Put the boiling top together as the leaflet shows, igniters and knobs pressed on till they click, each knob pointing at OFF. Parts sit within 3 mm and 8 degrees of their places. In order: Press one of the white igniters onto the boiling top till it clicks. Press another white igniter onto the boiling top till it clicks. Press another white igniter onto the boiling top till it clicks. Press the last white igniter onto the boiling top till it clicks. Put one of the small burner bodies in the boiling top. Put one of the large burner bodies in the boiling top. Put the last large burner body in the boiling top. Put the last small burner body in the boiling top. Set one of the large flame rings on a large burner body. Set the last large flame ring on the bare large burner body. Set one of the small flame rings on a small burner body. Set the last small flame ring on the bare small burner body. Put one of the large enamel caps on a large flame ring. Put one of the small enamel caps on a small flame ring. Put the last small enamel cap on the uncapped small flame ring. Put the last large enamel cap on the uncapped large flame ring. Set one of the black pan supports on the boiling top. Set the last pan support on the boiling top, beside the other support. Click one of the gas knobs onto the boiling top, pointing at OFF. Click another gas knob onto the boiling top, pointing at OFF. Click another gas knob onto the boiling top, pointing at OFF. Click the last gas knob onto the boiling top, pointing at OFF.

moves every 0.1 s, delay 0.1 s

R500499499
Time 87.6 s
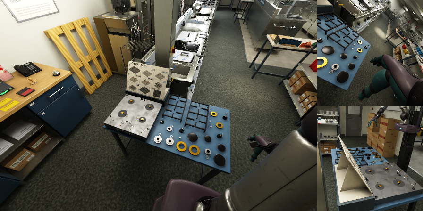C547 R624655313500600500534500594096t515488623i521606624m504606625r487607622l472604602e570531270

B503502500
B509508500
R499500500 B519516500
B529524500
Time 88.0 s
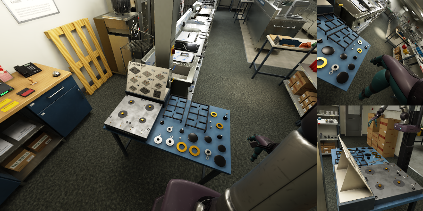C547 R624654314500600500534500594096t515488623i521606624m504606625r487607622l472604602e569532272

B537531501
B543536501
B548540501
B552543500
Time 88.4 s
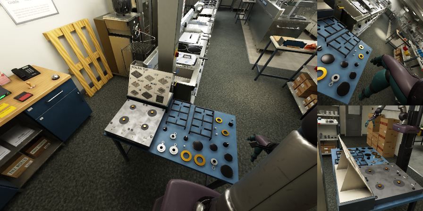C547 R624654314500600500534500594096t515488623i521606624m504606625r487607622l472604602e569531270

B553544500
B551543501
B548540501
B543536501
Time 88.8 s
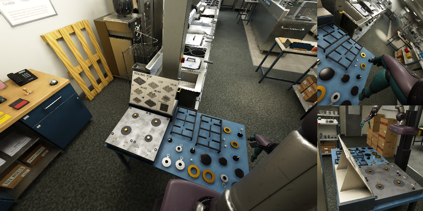C547 R624655313500600500534500594096t515488623i521606624m504606625r487607622l472604602e570531269

B537531500
B529525500
B521517500
B511509500
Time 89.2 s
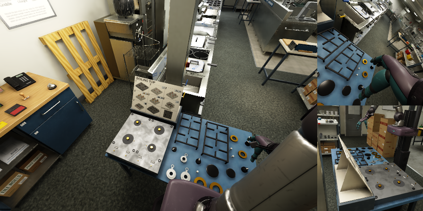C547 R624654313500600500534500594096t515488623i521606624m504606625r487607622l472604602e570531268

hold
hold
hold
hold
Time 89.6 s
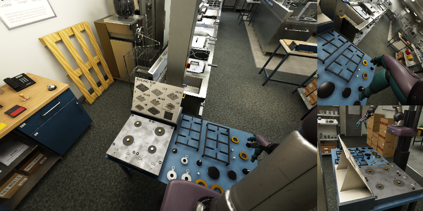C547 R624654313500600500535500594096t515488623i521606624m504606625r487607622l472604602e569531270

hold
hold
hold
hold
R500502499
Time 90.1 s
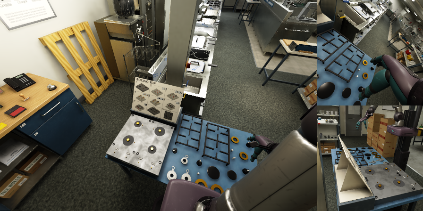C547 R624655313500600500534500594096t515488623i521606624m504606625r487607622l472604602e570531270

R500508499e500509500
R500517499e500518500
R499526499e501526501
R499531499e503528503
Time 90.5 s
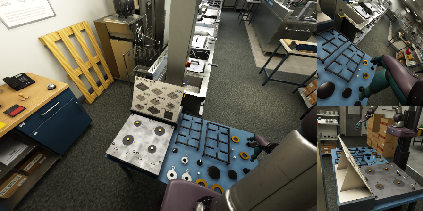C547 R624655314500600500534500594096t515488623i521606624m504606625r487607622l472604602e570532270

R499531499e504528503
R500529498e503527502
R500526498e500526500
R500525498e499526499
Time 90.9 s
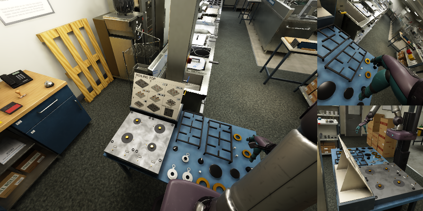C547 R624657313500600500534500594096t515488623i521606624m504606625r487607622l472604602e571532271

R500523499e497526498
R500517499e495522495
hold
hold
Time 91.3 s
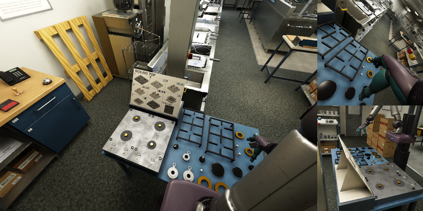C547 R624654313500600500534500594096t515488623i521606624m504606625r487607622l472604602e570531270

hold
hold
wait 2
R499500499r500497501
Ri501500500m501500500r500476499l501488505
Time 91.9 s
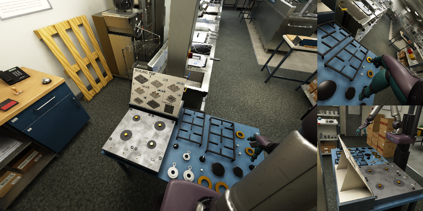C547 R624654313500600500534500594096t515488623i521606624m504606625r487607622l472604602e570531270

Ri502500500m502500500r501442481l504457504
Ri502500500r502441455l507438480
Rr502464451l505451456
Rr501490469l503479458
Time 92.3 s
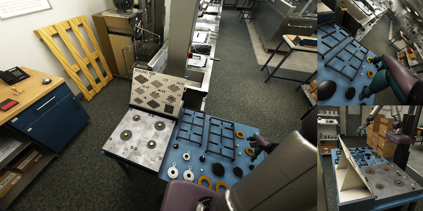C547 R624655313500600500534500594096t515488623i523605624m506606625r489543590l477547595e570531270

Rl500499477
Rr501500498l501500495
R501497500t500508501i500489501m500492500r501501495l501501497
R503490503t500512501i500485501m500488500
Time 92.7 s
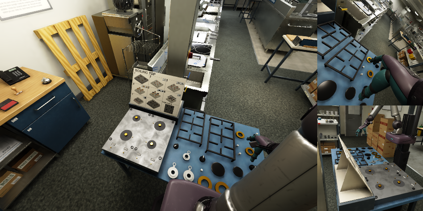C547 R624655313500600500534500594096t515488623i523605624m506606625r490540570l479538562e570531270

R508484510t500513501i501487500m500488500
R518483524t500512500i501489500m500488500l500500499
R529488538t500513500i500488500m500488500
R538497549t500512500i500488500m500488500
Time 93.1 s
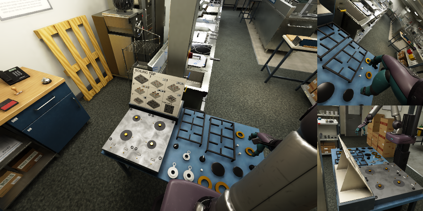C547 R628650319500600500534500594069t515504624i524586625m506590625r490541566l479539560e569532272

R539508551t500512500i500488500m501488500
R535526546t500511500i500488500m501488500
R527543537t500510500i500495500m500488500
R520558526501501500500t500509500i500495500m500495500
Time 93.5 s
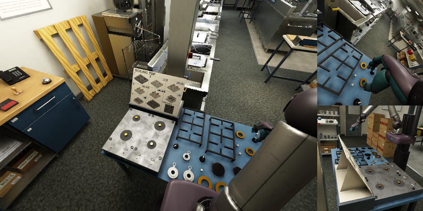C547 R640654335500600499534501594038t515519624i524571625m507574625r490540566l479539560e578542285

R514565517t500503500i500497500m500495500
R509569510t500503500m500497500
R506570506500501499500t500504499i500497499m500496499
R503569503t500501500i500499500m500499500
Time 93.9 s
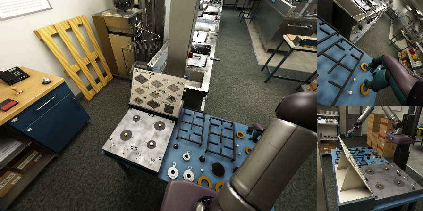C547 R645679342499600500535501594026t515526624i524567625m506567625r490540566l479539560e591556295

R502564501t500504499i500497499m500497499
R500552500t500499500i500501500m500500501
R500537499m500501500
R499521499t500499501
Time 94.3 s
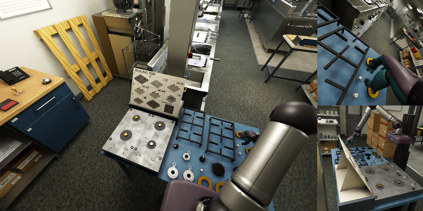C547 R646696342500600499535501593023t515528624i524566625m506566625r490540566l479539560e598569300

hold
hold
hold
hold
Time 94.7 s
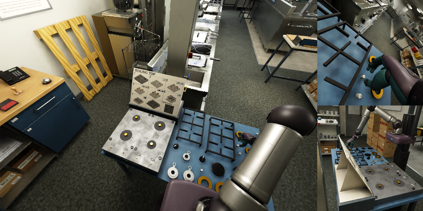C547 R646700342500600499536501593025t515527625i524567625m506567625r490540566l479539560e599571301

hold
hold
R499498498
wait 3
R500505499
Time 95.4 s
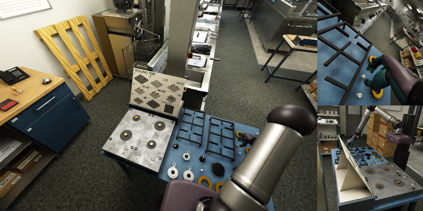C547 R646700342500600499536501593025t515527625i524567625m506567625r490540566l479539560e599571300

R500511499501500500500
R500519499
R500523500
R500523500
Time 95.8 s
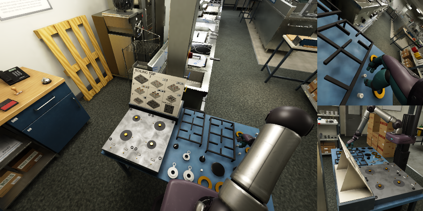C547 R646705342500600500536500593025t515527625i524567625m506567625r490540566l479539560e601575302

R500519500
R499512499
hold
hold
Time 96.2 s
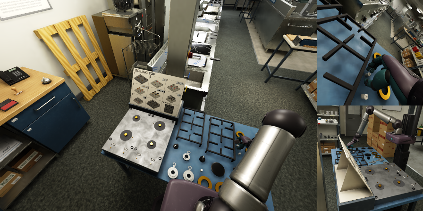C547 R646710342500600500536500593025t515527625i524567625m506567625r490540566l479539560e602580303

hold
Rt500506499i500496500m500495500
hold
Rt500506500m500495500
Ri500496500m500495500
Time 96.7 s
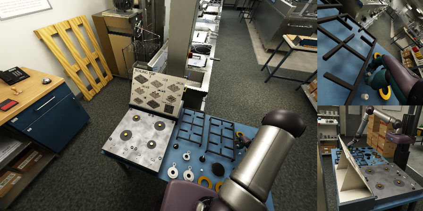C547 R646710342500600500536500593015t515533624i524563625m506562625r490540566l479539560e602580303

Rt500503500m500495500
Rt500504500i500496500m500495500
Rt500505500i500496500m500495500
Ri500496500m500495500
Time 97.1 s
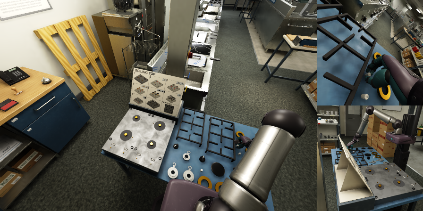C547 R646710342500600500536500593007t515536625i524559625m507557626r490540566l479539560e602580303

Rt500499500i500496501m500500499
Ri500495500m500501499
Rt500506499i499499500m500497499
Rt501512497i499499499m499494499r500500498l500500498
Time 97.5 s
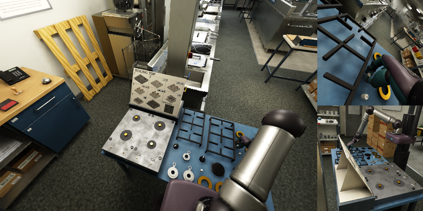C547 R646710342500600500536500593005t515536625i524556626m507556625r490540566l479539560e602580303

R500498499r500500497
R500490500i499496498m499494498l501500497
R499479500t500510497m500494497r500500497
R494463501i499495498r500500497l501501497
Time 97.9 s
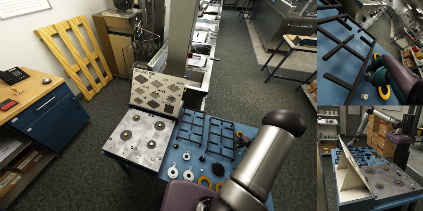C547 R646708342500600500536500593003t516538625i524557626m506555626r491540563l479539557e601578302

R486453503
R472451508r499500497l500500498
R459455512l500500498
R447465515t499510497r500501497l500500498
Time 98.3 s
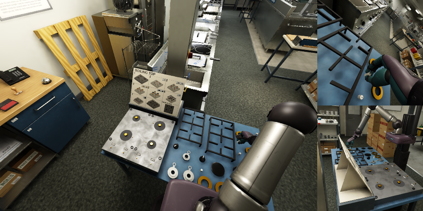C547 R638693345500600500536500593003t516538625i524557625m506555626r490540559l479540554e594564300

R440473517t499511496i499495498l500501498
R436481518t499512496m500494497r500501498
R436486519t500513495i499494498m500493497r499501498l500501499
R435490519l500501499
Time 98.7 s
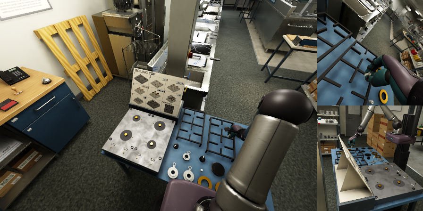C547 R618685351500600501536499593003t516538625i524557625m507555626r490541557l479541552e579555301

R435493518t500511496r500501499
R434494519t499508497i499496498m499494497r500502499e442494514
R435496519e440498512
R435497519t499509497
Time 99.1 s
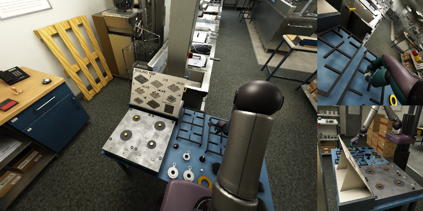C547 R596683357500600500536500593003t515538624i524556625m506555625r490543556l478542551e560552305

R435499519
R435499519
R435499519
R435499519
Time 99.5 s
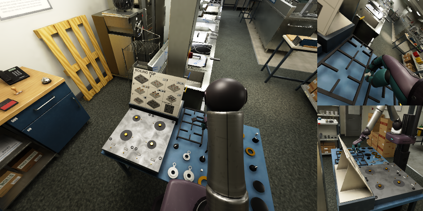C547 R574682364500600500536500593003t515538624i524556625m506555625r490543556l478542551e540553306

R435499519
R435500519
R435500519
R436499519
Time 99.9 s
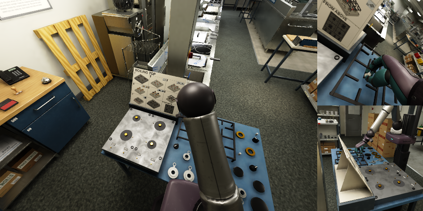C547 R552682371500600500536500593003t515538624i524556625m506555625r490543556l478542551e522555304

R435499518
R436499518
R435499518
R435499519
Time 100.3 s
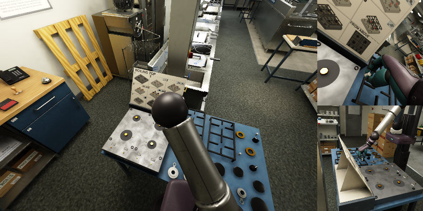C547 R530682377500600500536500593003t515538624i524556625m506555625r490543556l478542551e506561299

R435499519
R437499518501499500500
R441499517
R451499514e480518494
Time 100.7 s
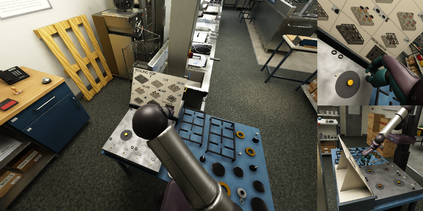C547 R509682384500600500535500594003t515538624i524556625m506555625r490543556l478542551e494568294

R463499510e487513497
R479499505e493508499
Re496505500
R498499500
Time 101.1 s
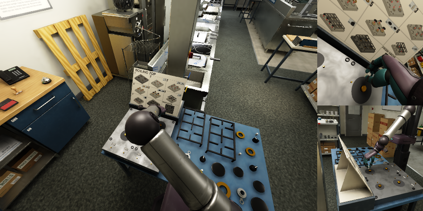C547 R499682387500600501535499594003t515538624i524556625m506555625r490543556l478542551e490571293

Rm500493497
hold
hold
hold
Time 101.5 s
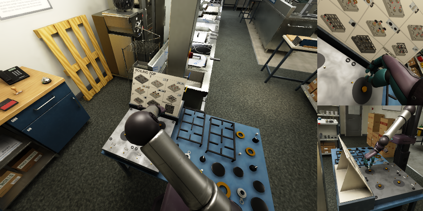C547 R499682387500600501535499594003t515538624i524556625m507555625r490543556l478542551e490571294

hold
R502499498
hold
Rt500511497m499493496
Ri499496499
R501498499
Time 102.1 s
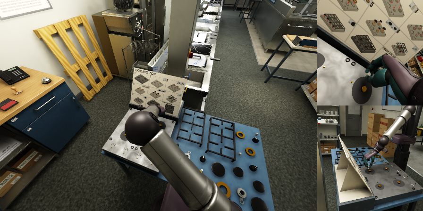C547 R499682387500600501535499594003t515538625i524556625m506554625r490543556l478542551e490571294

Rm500493496
hold
B497503499
B489509497
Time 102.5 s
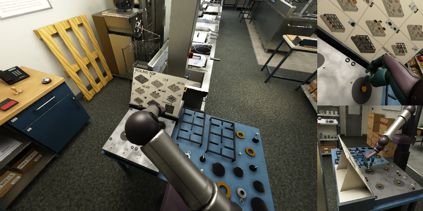C547 R499682386500600501535499594003t516538625i524557625m507554625r490543556l478542551e490571293

B482516495
R498499497t499512496i498495498 B481518494
B488511497
Ri499494498
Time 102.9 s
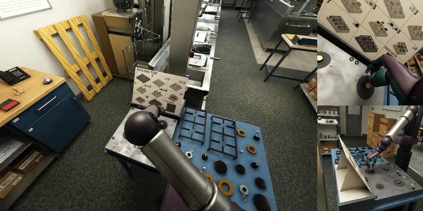C547 R499682387500600501535499594003t516538625i524557625m507554625r490543556l478542551e491571294

hold
hold
hold
hold
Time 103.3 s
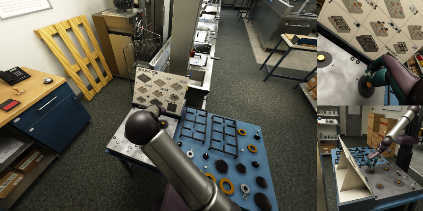C547 R499682387500600501535499594003t516538625i524556625m507554625r490543556l478542551e490571293

hold
hold
hold
R497504497500499500500
R493509496
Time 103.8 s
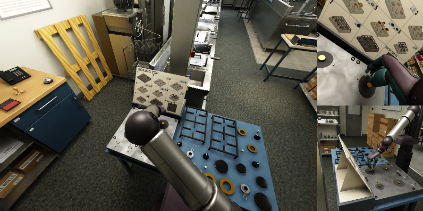C547 R499682387500600501535499594003t516538625i524556625m507554625r490543556l478542551e490571294

R492516496
R495517497500499500500
R499513498
hold
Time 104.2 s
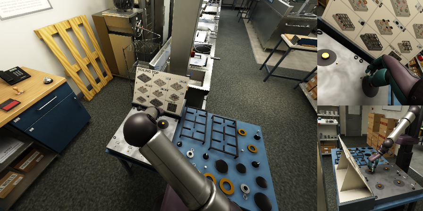C547 R497687386500600500534500594003t516538625i524556625m507554625r490543556l478542551e488575294

R501501499
hold
hold
R500503498
R500506498
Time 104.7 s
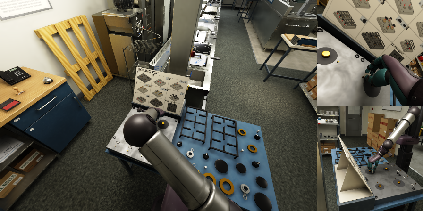C547 R497689386500600500533500594003t516538625i524556625m507554625r490543556l478542551e488576294

R499509497
R499509498
R500507498
hold
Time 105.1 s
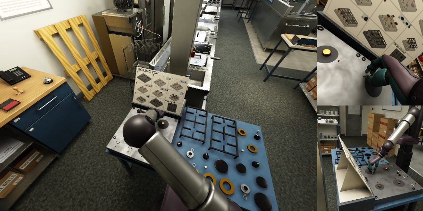C547 R497692385500600500533500594003t516538625i524556625m507554625r490543556l478542551e487578295

hold
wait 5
R500499498
R501501497
R501503497
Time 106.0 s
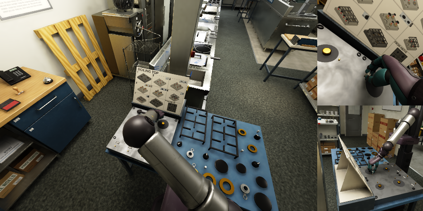C547 R497692385500600500533500594003t516538625i524556625m507554625r490543556l478542551e487579295

R501505498
R500505499
R500504499
hold
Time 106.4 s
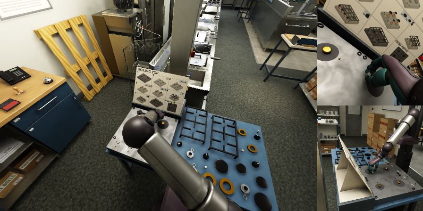C547 R497694385500600500533500594003t516538625i524556625m507554625r490543556l478542551e486580295

hold
hold
Rt501516494i498494498m499493497
R500502499t502524490i497490496m499489495
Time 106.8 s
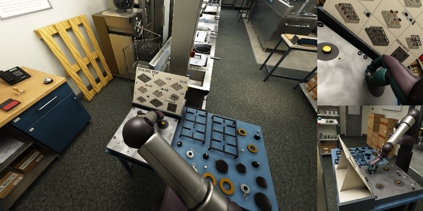C547 R497695385500600500533500594002t516538625i524556625m507554625r490543556l478542551e486580295

R501505499
R501507499t501518493i498492497m499491496
R500509498t501519493
R500510498t501521491i498490496m499490495
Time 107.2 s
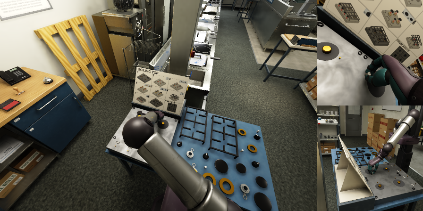C547 R497696386500600501533499594002t516539624i524557625m506554625r490543556l478542551e486581296

R501510498t502524490i498489496m499489495
R500510498t502525489
R500510498m499489495
R501511498
